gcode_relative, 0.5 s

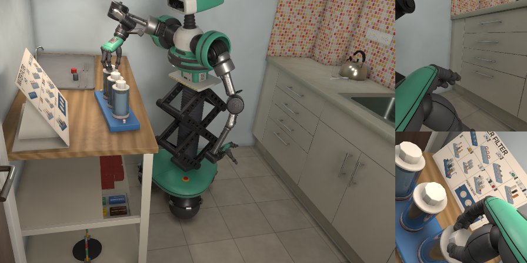R 543 28 1034, 3 1 -100, 97 23 3, 26, tips 19 24 124, 23 60 124, 7 70 125, -10 43 56, -22 42 51. L -112 351 508, -77 31 -55, 60 63 -48, 96, tips 15 12 123, 21 -106 124, 4 -106 125, -13 -107 122, -28 -104 102. Base. Camera 1289 1375 1532, -63 -62 -47, -74 66 12

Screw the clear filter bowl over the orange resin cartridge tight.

T1 G91 G1 X0.2 Y0.2 Z-0.9 A0.3 B0.2 C-11.1 S6.4
T1 M100 (thumb) -1.8 -0.7 0.6
T1 M100 (index) 0.7 -1.5 -0.3
T1 M100 (middle) -0.6 -0.8 -0.4
